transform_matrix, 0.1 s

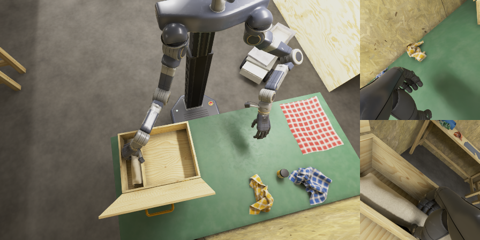R 469 -561 912, 5 10 -99, 2 -99 -10, 31, tips 15 24 124, 21 70 126, 4 70 125, -13 71 122, -28 73 109. L 500 172 963, 6 -8 -100, -99 14 -7, 52, tips 15 -13 125, 21 -80 125, 4 -80 125, -13 -81 122, -27 -83 109. Base. Camera 774 -347 2060, -38 9 -92, 23 97 0
right matrix: 0.999 0.015 0.049 0.469 0.010 -0.994 0.105 -0.561 0.051 -0.104 -0.993 0.912; gripper: 0.031; thumb: 0.015 0.024 0.124; index: 0.021 0.070 0.126; middle: 0.004 0.070 0.125; ring: -0.013 0.071 0.122; little: -0.028 0.073 0.109
left matrix: -0.145 -0.988 0.059 0.500 -0.987 0.140 -0.076 0.172 0.067 -0.069 -0.995 0.963; gripper: 0.052; thumb: 0.015 -0.013 0.125; index: 0.021 -0.080 0.125; middle: 0.004 -0.080 0.125; ring: -0.013 -0.081 0.122; little: -0.027 -0.083 0.109
base: 0.000 0.000 0.000

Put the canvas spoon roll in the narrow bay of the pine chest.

right matrix: 0.999 0.018 0.050 0.469 0.012 -0.994 0.105 -0.562 0.051 -0.104 -0.993 0.912; gripper: 0.038; thumb: 0.015 0.020 0.124; middle: 0.004 0.074 0.126
left matrix: -0.144 -0.988 0.059 0.499 -0.987 0.140 -0.077 0.172 0.067 -0.069 -0.995 0.963; index: 0.021 -0.080 0.126
